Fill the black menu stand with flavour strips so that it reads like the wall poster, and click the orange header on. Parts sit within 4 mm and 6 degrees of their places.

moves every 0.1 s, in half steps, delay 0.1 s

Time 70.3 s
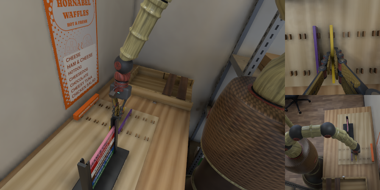C535 R486638394497599489405501530007e535475388

hold
hold
R503482501
R503466501
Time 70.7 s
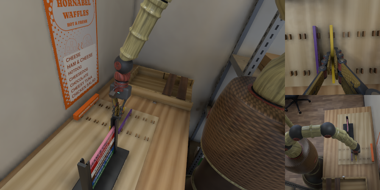C535 R486638394497599489405501530007e535475388

R502446499
R502434496
R503412489
R503396482
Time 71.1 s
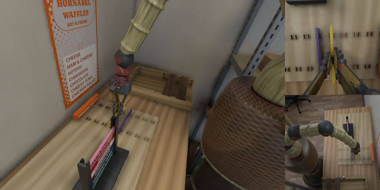C535 R486630394496599489405500530007e538468387

R501386471
R501388460
R499394447
R500402437
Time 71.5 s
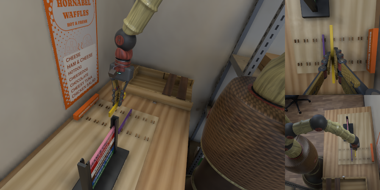C535 R486608388496599489405500530007e546452381

R500410426
R499418417
R497428406
R496438400
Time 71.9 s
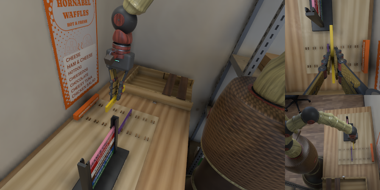C535 R485591374496599489405500530007e554439371

R496448395
R496458393
R497470390
R498478387
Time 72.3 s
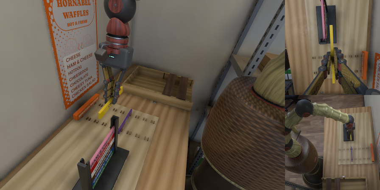C535 R484580353497599490405500530007e558434360

R498490387
R495500395
R498512419
R499516447
